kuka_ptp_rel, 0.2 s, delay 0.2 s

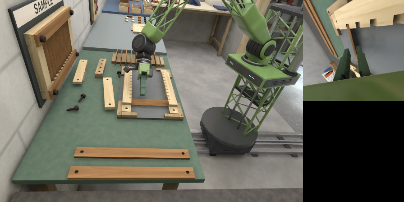R joints -4 50 97 73 43 138, 948 228 48, 18 67 -72, -18 -69 -70, 18. Torso joints 608. Base. Camera 1204 900 564, -33 -73 -60, -94 34 11

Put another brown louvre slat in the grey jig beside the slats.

PTP_REL {A1 2.02, A2 -1.54, A3 1.47, A4 -9.25, A5 0.60, A6 -5.32}
